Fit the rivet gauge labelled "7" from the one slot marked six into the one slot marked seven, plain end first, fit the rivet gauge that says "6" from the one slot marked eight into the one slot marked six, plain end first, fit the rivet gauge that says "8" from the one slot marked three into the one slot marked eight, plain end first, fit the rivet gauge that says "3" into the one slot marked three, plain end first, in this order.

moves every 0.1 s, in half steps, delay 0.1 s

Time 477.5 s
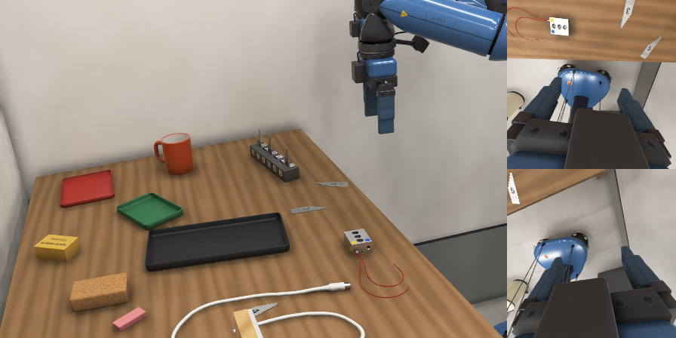C524 R563605630500600500493500600094e633571601 L549605533500600500493500600094e621563502

hold
B502499500
B507498500
B514496500
B520493500
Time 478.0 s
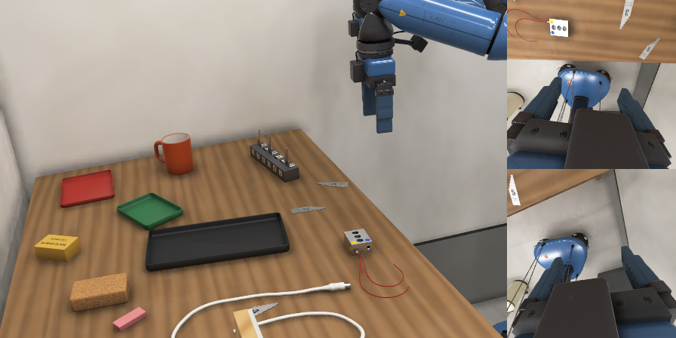C524 R561605631500600500493500600094e631571601 L548605533500600500493500600094e620563502

B525491500
B529490501
B531490501
B531490500
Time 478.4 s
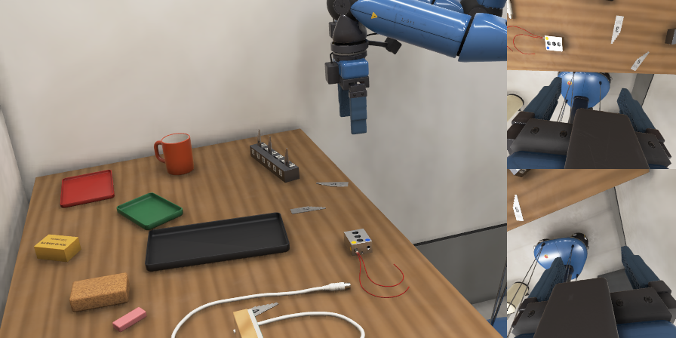C524 R550605634500600500493500600094e620571604 L537605536500600500493500600094e609563505

B529490500
B526491500
B521493500
B516495500
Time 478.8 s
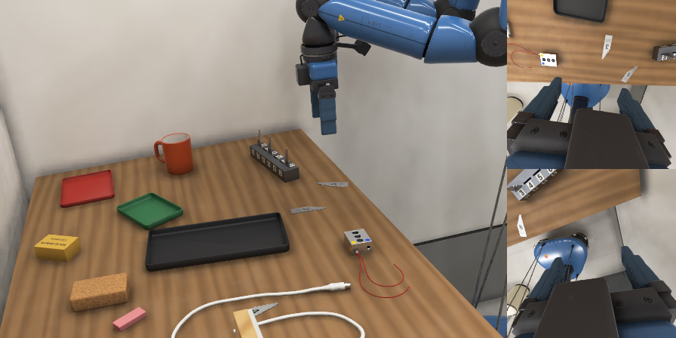C524 R535605637500600500493500600094e607571608 L522605540500600500493500600094e595563509

B510497501
hold
hold
R506496498
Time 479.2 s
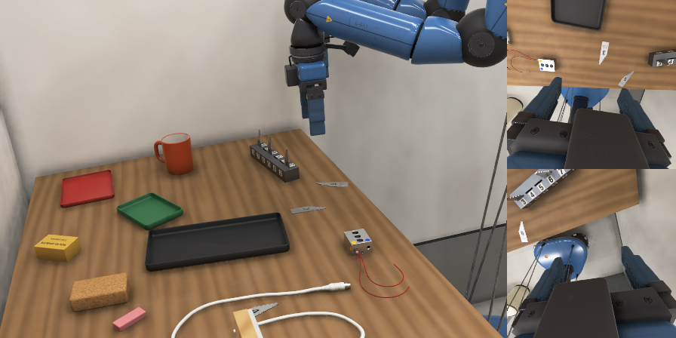C524 R531605638500600500493500600094e602571609 L518605540500600500493500600094e591563510

hold
hold
hold
R492504496501504502460 L508508493499498498500
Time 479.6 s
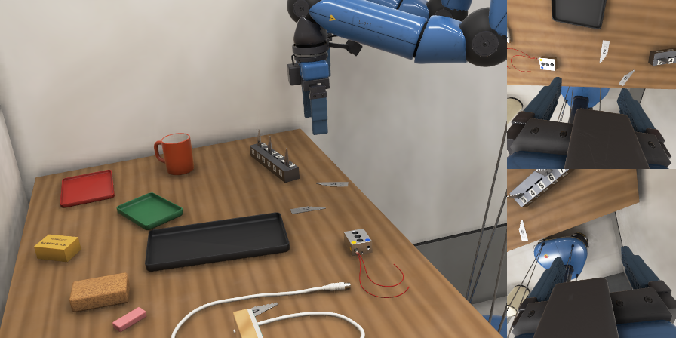C524 R532605638500600500493500600094e602571609 L519605540500600500493500600094e591563509

R489506491503510503460 L524516482499498496500
R481510487504520507460 L542528468498496494500
R473514481506526511460 L557538456498494492500
R467518477508530512460 L566546451497492490500
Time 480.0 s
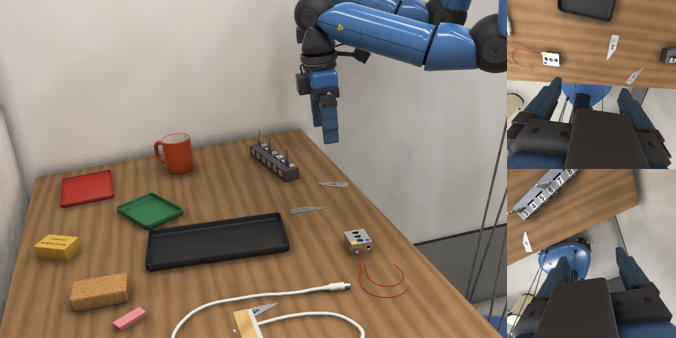C524 R528607636496600503504498600070e602571608 L525610535504600499490501600094e595565507

R464520478509532514460 L569550448497492490500
R462522479509532514471 L569550446497492490500
R464520478509532514500 L569550448497492490500
R464520478507532515500 L569550448496492489500
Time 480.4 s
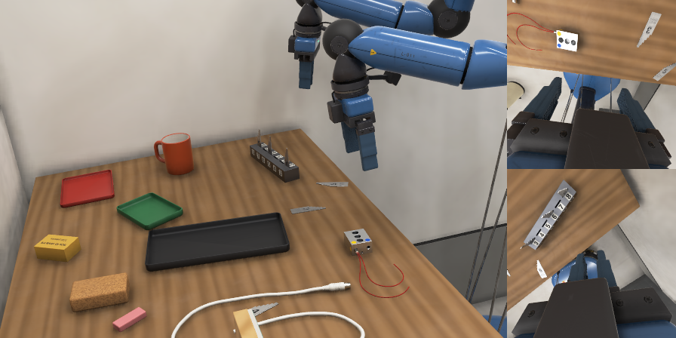C524 R520612631488599511529493595020e603571605 L541621524511599497484504599094e608571500

R466520479507532515500 L569550448494492489500
R466518479509532514500 L568548449495492491500
R464518478509532514500 L561542455498492492500
R464520478506532513500 L544530467498494494500
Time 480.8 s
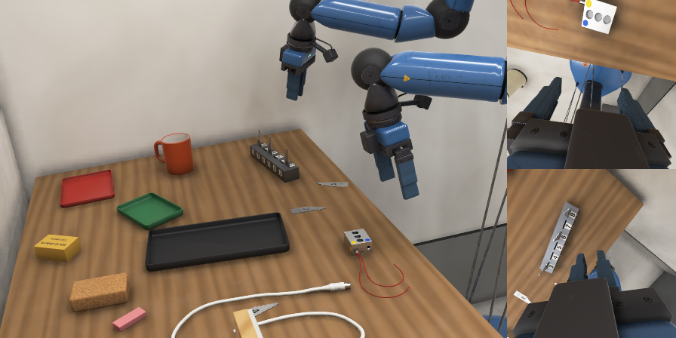C524 R512617626482596521553491584020e602571603 L556632512518598495478509597094e621573495

R466520479506532513500 L527518479499496496500
R466520479509532514500 L511510490
R466520479509532514500 L502502499499500498500
R466520479506532513500 L500500500
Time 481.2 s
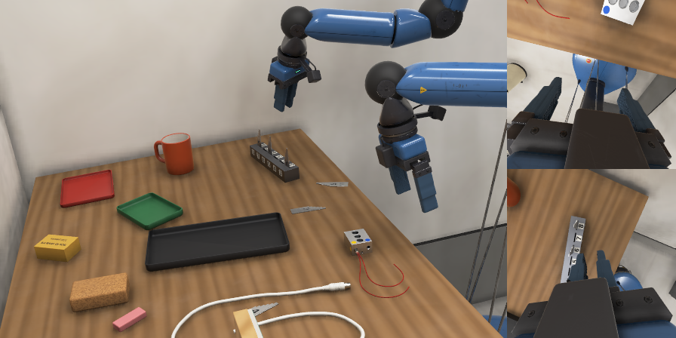C524 R504621621479592532573493568020e597570601 L561636508521598496476510597094e627574493

R466518479506532513500
R468516479508530512500
R473516481508526512500
R481512485505520509500
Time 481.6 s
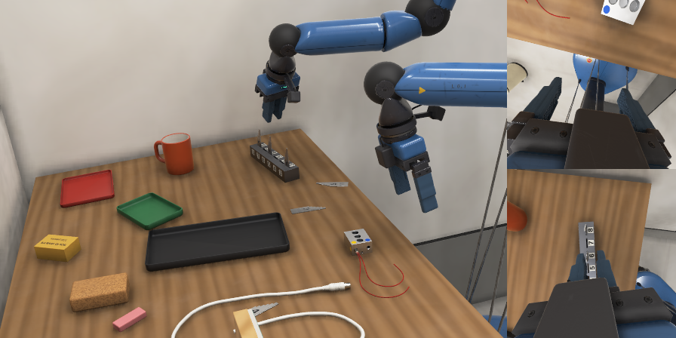C524 R497626617480588542588497548020e589567598 L561636508522598495476510597094e627574493

R487506492502514506500
R495502497
hold
hold
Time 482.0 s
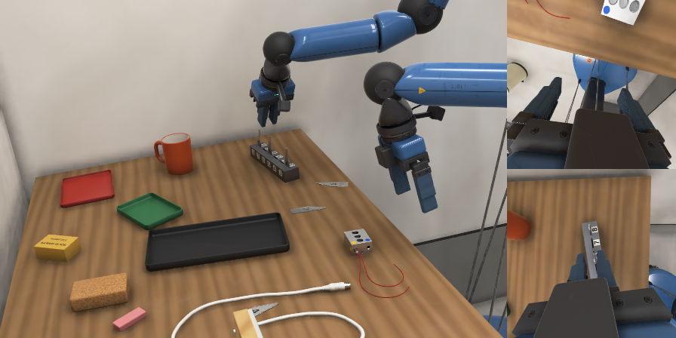C524 R494627615480587546592499540020e585565596 L561636508522598495476510597094e627574493

hold
R500508500
R500520500
R499532498501500502500
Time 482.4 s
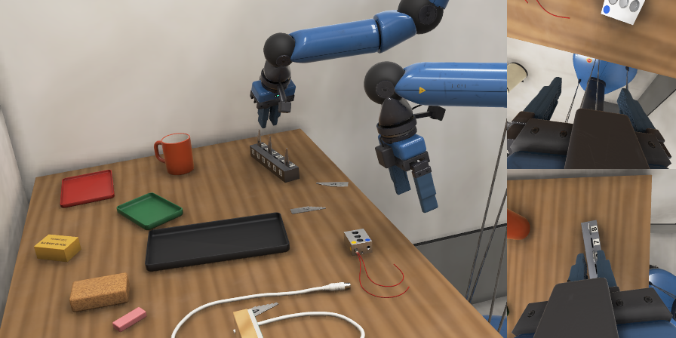C524 R495629615480587546591499541020e585565596 L561636508521598495476510597094e627574493

R501542497501502502496
R502542499
R500536500
R500526500
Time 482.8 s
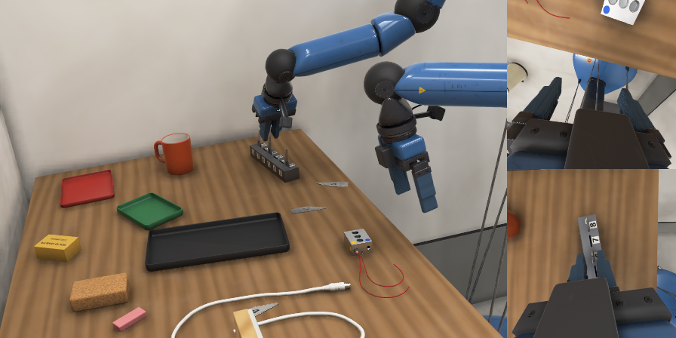C524 R495637615480587546592500540020e583565596 L561636508521598495476510597094e627574493

R502516499
R502508499
hold
hold
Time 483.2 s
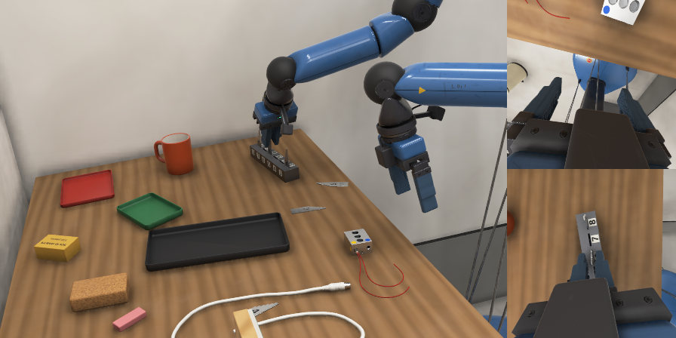C524 R495641615480587546592500540016e582564595 L561636508522598495476510597094e627574493

R500500500500500500484
R500500500
hold
hold
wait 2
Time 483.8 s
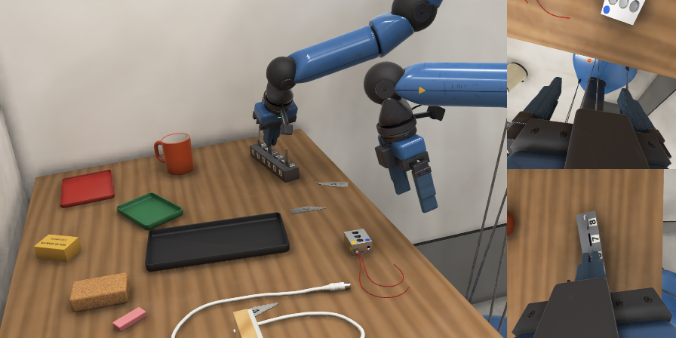C524 R495641615480587546592500540001e582564595 L561636508522598495476510597094e627574493

R500498500
R500488500
R500476500
R502464499
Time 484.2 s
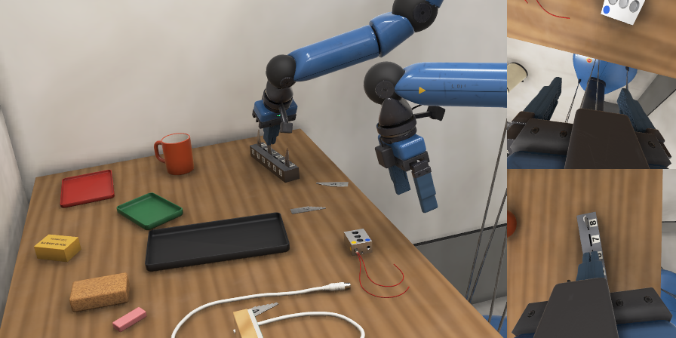C524 R495640615480587546592500540001e582564595 L561636508522598495476510597094e627574493

R501456502
R495460510
R490472522
R487488531500500500500
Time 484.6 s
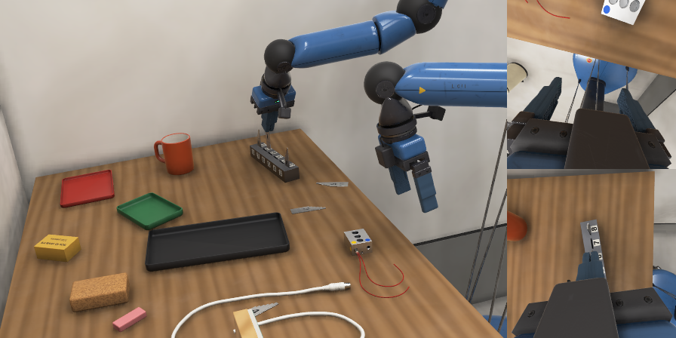C524 R494631616480587546592500540001e584565596 L561636508521598495476510597094e627574493

R484504537
R489514525
R497514509
R501508502
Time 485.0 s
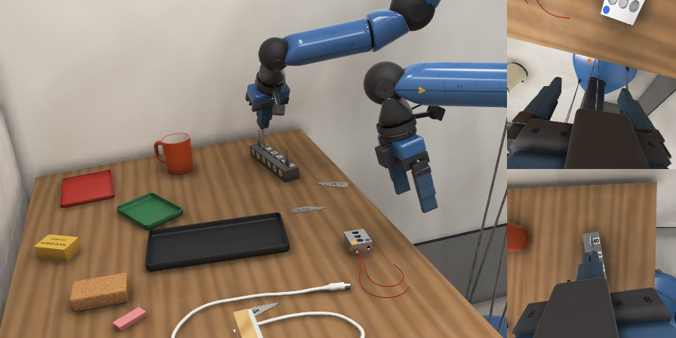C524 R491632622480587546592500540001e581564598 L561636508522598495476510597094e627574493

hold
hold
hold
R500502500
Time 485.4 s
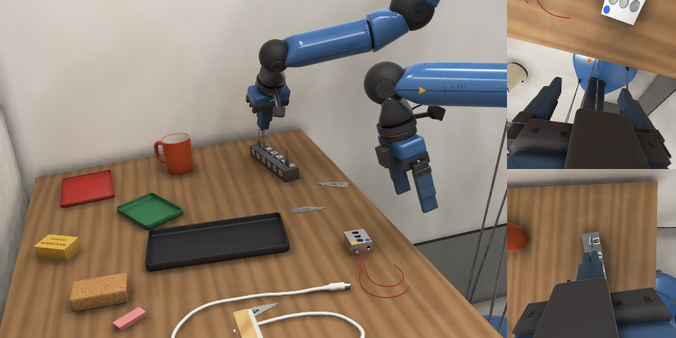C524 R491632622480587546592500540001e581564598 L561636508521598495476510597094e627574493

R499506498
R499508498
R502508499
R502510499
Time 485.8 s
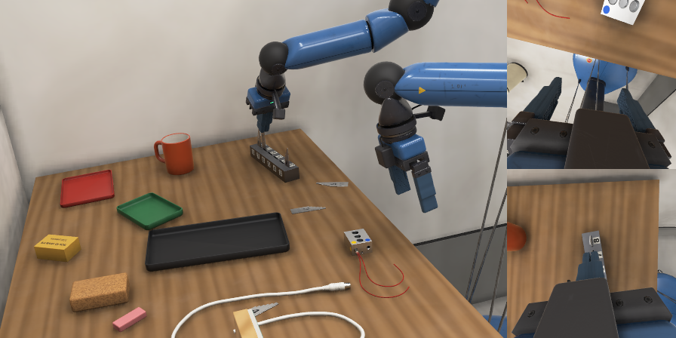C524 R491634622480587546592500540001e581563598 L561636508522598495476510597094e627574493

R500510500
R498510501
R500510500
R500510500
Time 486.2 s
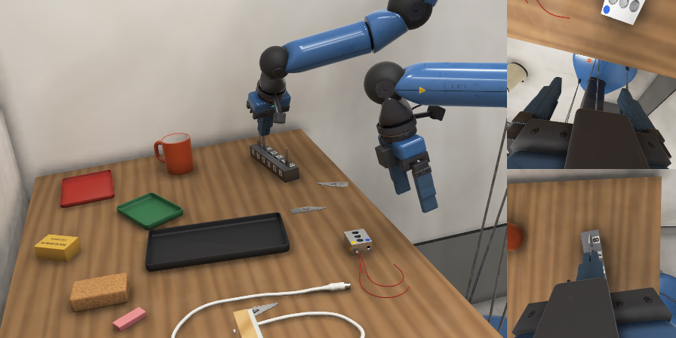C524 R491637622480587546592500540001e580563598 L561636508521598495476510597094e627574493

R500510500
R500510500
R502510499
R502510499
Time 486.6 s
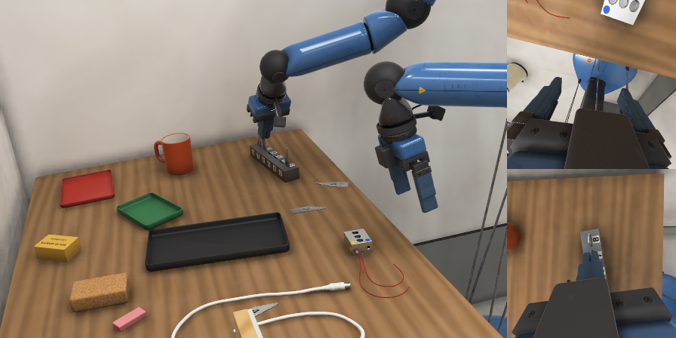C524 R491639622480587546592500540001e579562598 L561636508521598495476510597094e627574493

R500510500
R500510500
hold
hold
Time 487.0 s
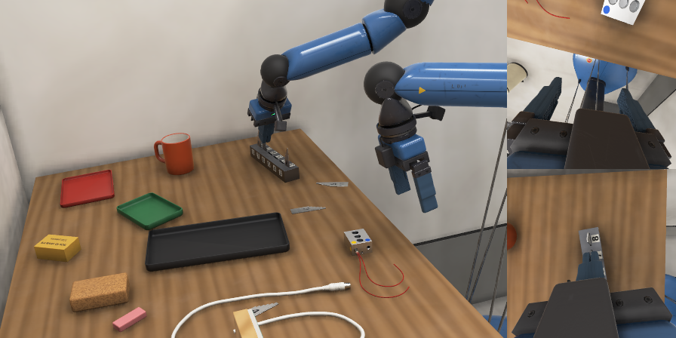C524 R492641622480587546592500540001e578562598 L561636508522598495476510597094e627574493

hold
hold
R500500500500500500519
hold
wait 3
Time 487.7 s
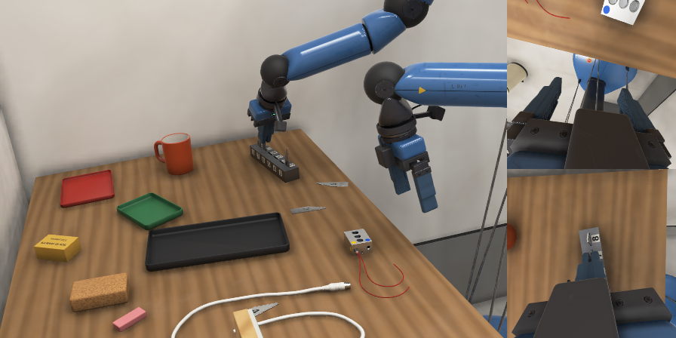C524 R491641622480587546592500540010e578562598 L561636508522598495476510597094e627574493

hold
R500496500
R500484500
R501470502
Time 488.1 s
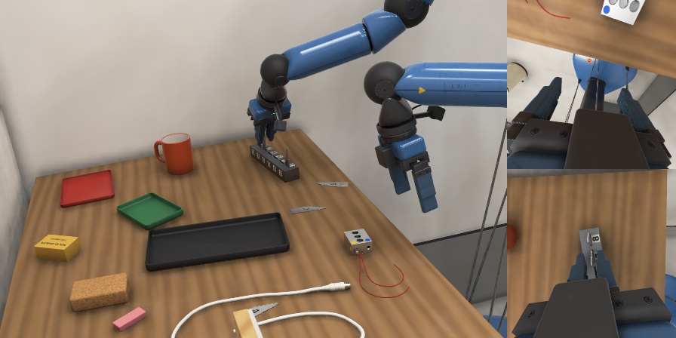C524 R491640622480587546592500540020e578562598 L561636508522598495476510597094e627574493

R495456512
R491454524
R488468533
R484488537
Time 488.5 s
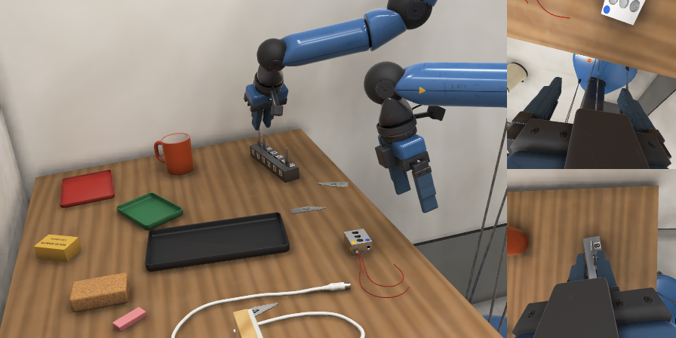C524 R490632625480587546592500540020e580563599 L561636508522598495476510597094e627574493

R490498522
R496498508
hold
hold
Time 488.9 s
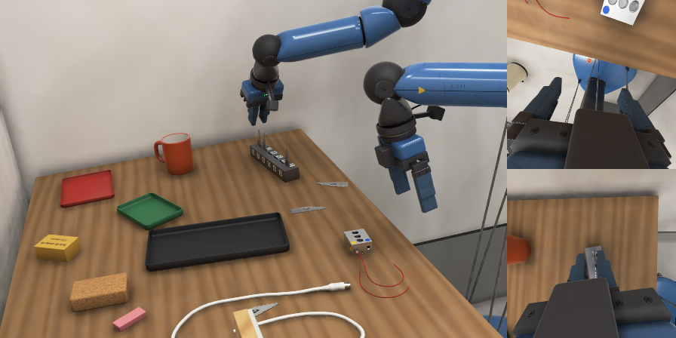C524 R488631630480587546592500540020e578562601 L561636508522598495476510597094e627574493

hold
hold
R500512500
R500526500500500500496
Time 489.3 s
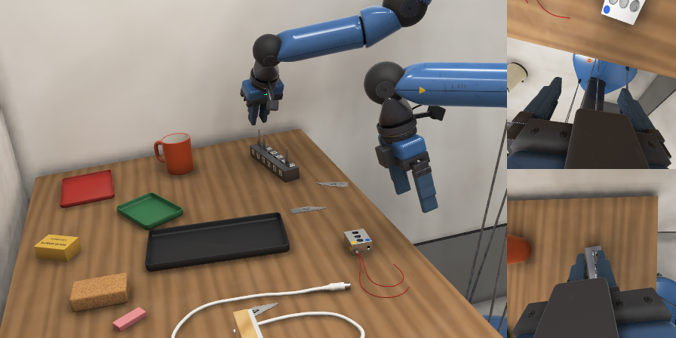C524 R488631630480587546592500540020e578562601 L561636508521598495476510597094e627574493

R502534499
R502538499
R502532499
R500520500
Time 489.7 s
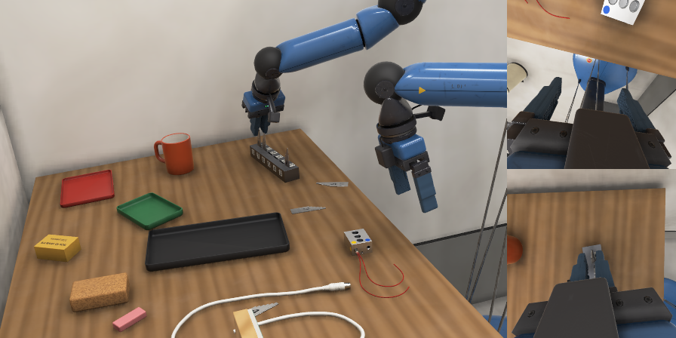C524 R488639630480587546592500540016e575560601 L561636508522598495476510597094e627574493

R500510500
hold
hold
R502498499500500500484
hold
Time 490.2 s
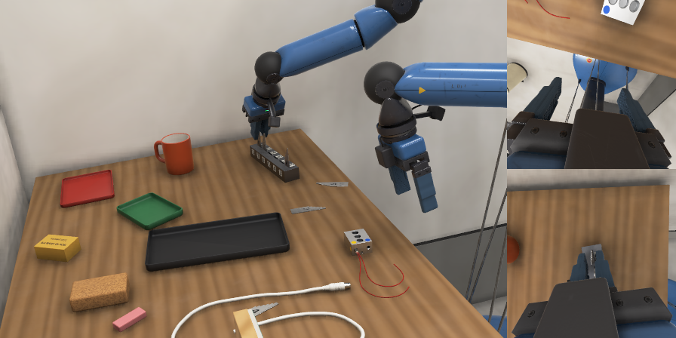C524 R488641630480587546592500540016e574559601 L561636508522598495476510597094e627574493

hold
R500500500
hold
hold
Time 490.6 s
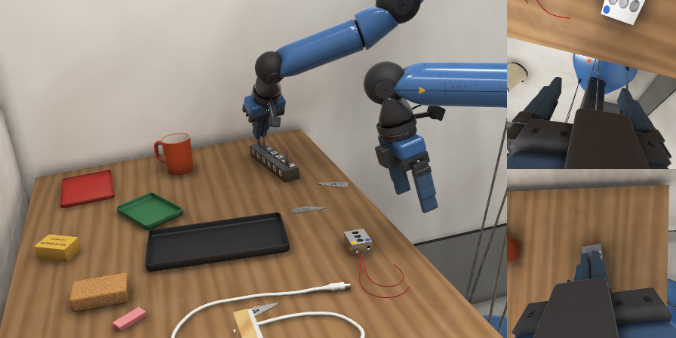C524 R488641630480587546592500540001e574559601 L561636508522598495476510597094e627574493

R500498500
R500490500
R500480500
R500464500
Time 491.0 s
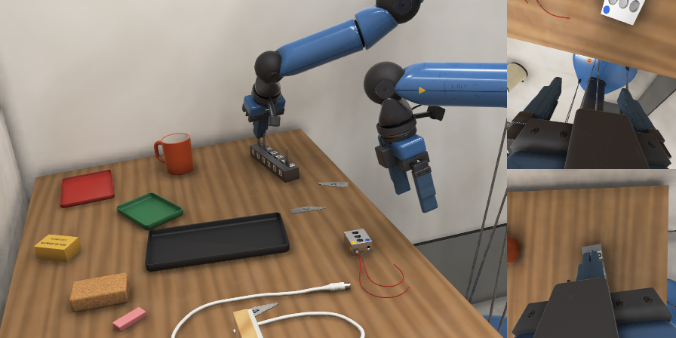C524 R488640630480587546592500540001e574560601 L561636508522598495476510597094e627574493

R500448500
R500432500
R501424497
R506428487
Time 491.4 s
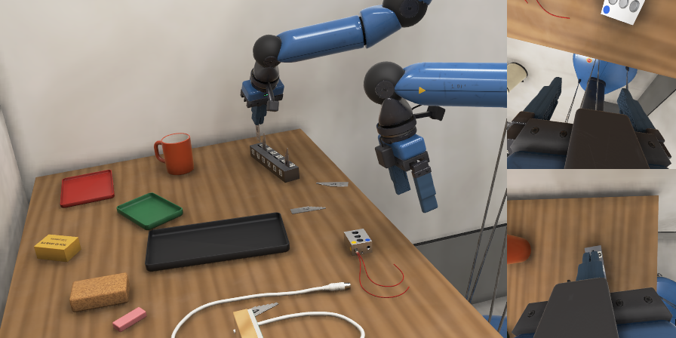C524 R488629630480587546592500540001e578562601 L561636508522598495476510597094e626574493

R512444473
R520468452500500500500
R528494436
R525518446
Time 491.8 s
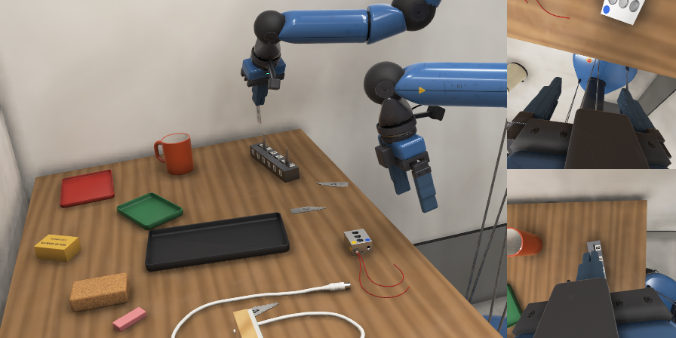C524 R490617625480587546592501540001e583564599 L561636508522598495476510597094e626574493

R516538465
R507554483
R501562496
R500552500
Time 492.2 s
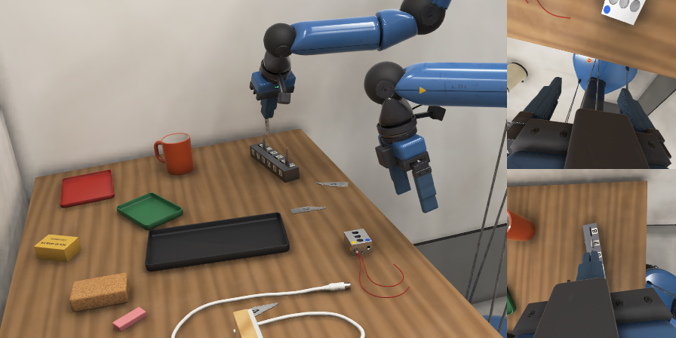C524 R495622615480586546592500540001e586566596 L561636508521598495476510597094e627574493

R500534500
R502516499
hold
hold
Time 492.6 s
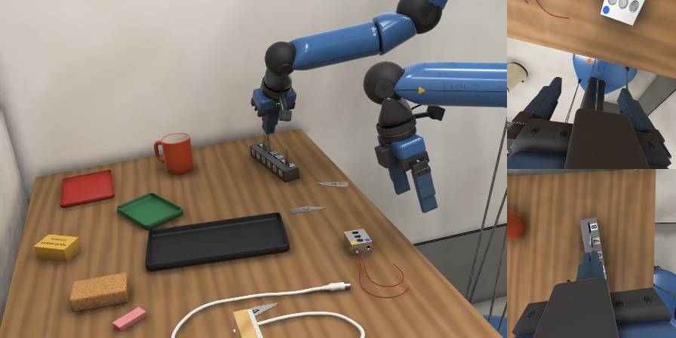C524 R495633615480587546592500540001e584565596 L561636508522598495476510597094e627574493

R500498500
R500500500
R500504500
R500508500
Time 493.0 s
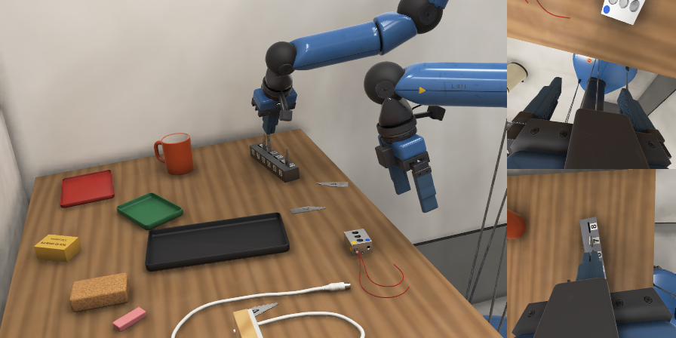C524 R495633615480587546592500540001e585565596 L561636508522598495476510597094e627574493

R500510500
R500510500
R500510500
R500510500
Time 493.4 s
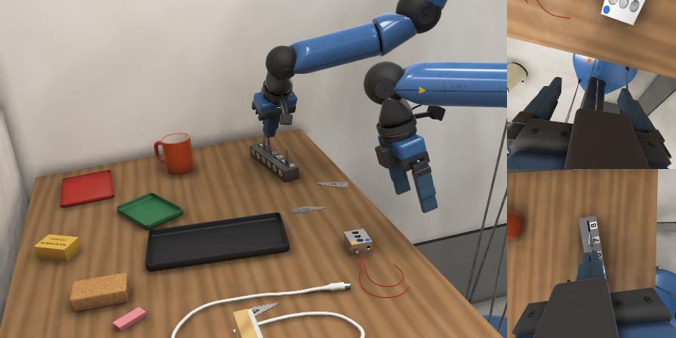C524 R495635615480587546592500540001e584565596 L561636508522598495476510597094e627574493

R500510500
R500510500
R500510500
R500510500
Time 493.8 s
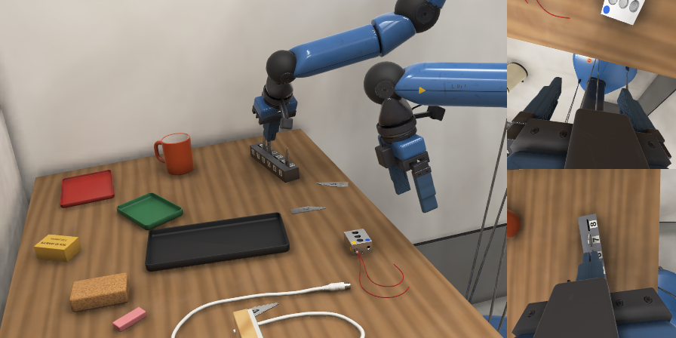C524 R495638615480587546592500540001e583565596 L561636508522598495476510597094e627574493

R500508500
R500510500
R500510500
R500508500
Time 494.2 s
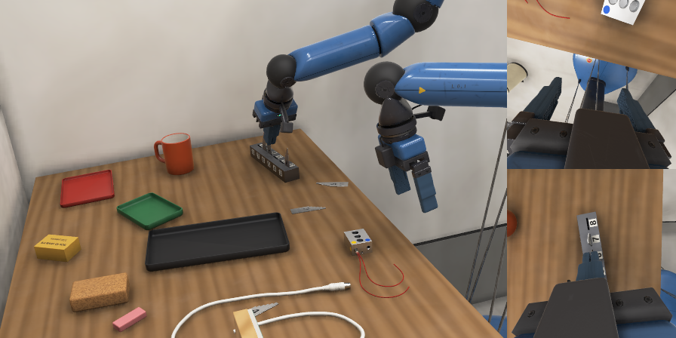C524 R495640615480587546592500540001e582564595 L561636508521598495476510597094e627574493

R502506499
hold
hold
R500502500499500498519
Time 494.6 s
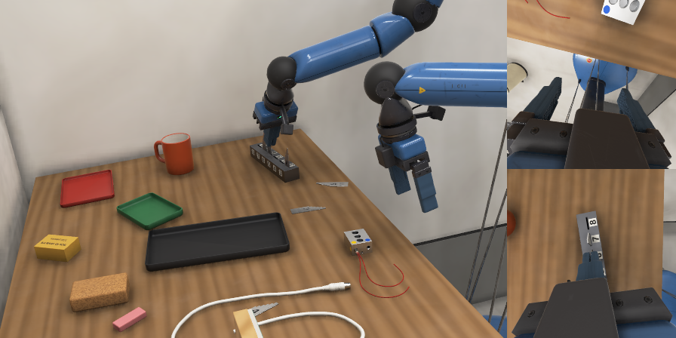C524 R495641615480586546592500540001e582564595 L561636508521598495476510597094e627574493

hold
hold
hold
hold
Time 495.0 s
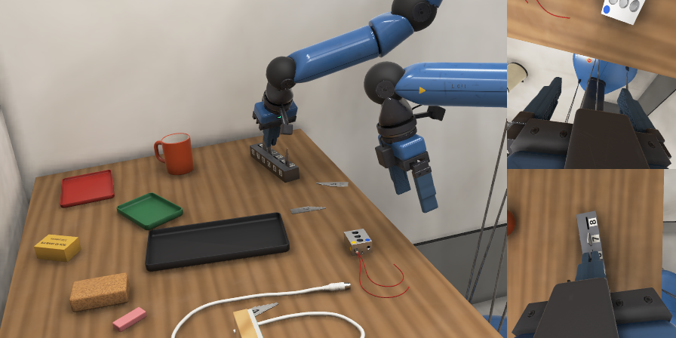C524 R495641615480587546592500540010e581564595 L561636508521598495476510597094e627574493

hold
R500492500
R502482499
R504472494
